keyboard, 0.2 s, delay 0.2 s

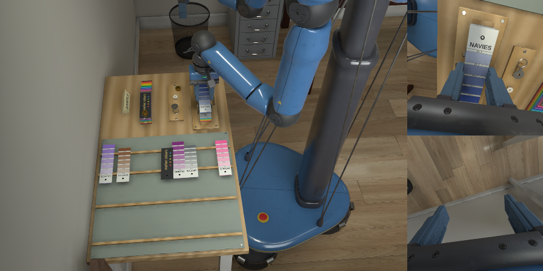R -89 1028 1543, 0 100 0, -6 0 -100, 94. L -8 1057 1064, 0 100 -1, -100 0 -8, 38. Base. Camera 1121, -1 77 64, 100 1 0

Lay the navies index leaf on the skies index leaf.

L> f12 x4
